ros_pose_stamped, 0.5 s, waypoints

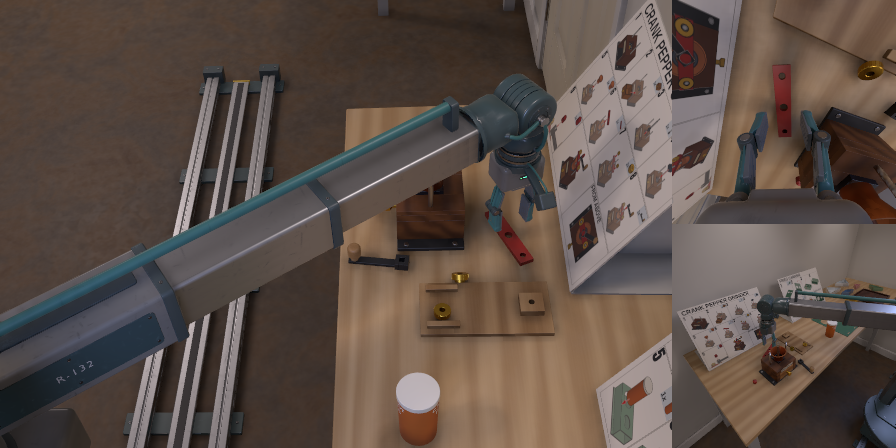R 540 -734 54, 0 0 -100, -38 93 0, 43. Camera -441 -549 1096, 68 7 -73, 3 -100 -7
pose: {position: {x: 0.5400, y: -0.7339, z: 0.0543}, orientation: {x: 0.191, y: -0.982, z: -0.002, w: 0.000}}
gripper: {position: 0.0425}

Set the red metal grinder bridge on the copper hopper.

pose: {position: {x: 0.5405, y: -0.7344, z: 0.0171}, orientation: {x: 0.190, y: -0.982, z: -0.002, w: 0.000}}
